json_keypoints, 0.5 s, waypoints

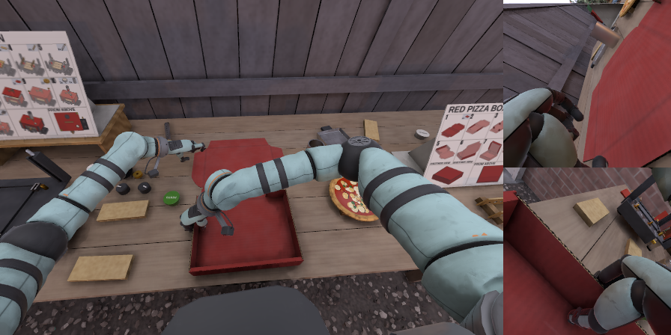R 360 106 16, 0 0 -100, 4 100 0, 7, tips 12 28 105, 18 48 105, 3 48 105. L 622 117 48, 32 -31 -89, -20 90 -39, 31, tips 13 -9 91, 13 -70 91, 5 -37 63. Base. Head -8 44. Camera 135 -11 551, 62 -10 -78, -14 -99 2
{"right": {"points": [359.3, 106.9, 135.7, 359.2, 92.7, 15.8, 360.3, 120.1, 15.6], "thumb": [12.4, 28.1, 105.2], "index": [17.6, 48.0, 105.4], "middle": [2.9, 48.3, 104.9]}, "left": {"points": [583.3, 154.1, 155.4, 616.9, 139.9, 38.3, 627.2, 93.7, 58.1], "thumb": [13.0, -9.2, 91.1], "index": [13.0, -69.6, 91.2], "middle": [5.3, -36.7, 62.8]}, "base": [0.0, 0.0, 0.000], "head": [-0.138, 0.769]}

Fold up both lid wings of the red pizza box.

{"right": {"points": [359.4, 105.0, 157.2, 359.3, 94.8, 37.2, 360.1, 114.8, 37.2], "thumb": [15.4, 54.2, 94.2], "index": [16.6, 33.2, 99.3], "middle": [3.9, 41.3, 101.9]}, "left": {"points": [586.3, 155.3, 148.4, 619.8, 141.0, 31.3, 630.2, 94.8, 51.2], "thumb": [12.9, -8.6, 91.2], "index": [12.4, -69.4, 91.8], "middle": [5.3, -36.7, 63.0]}, "base": [-0.1, 0.0, 0.000]}
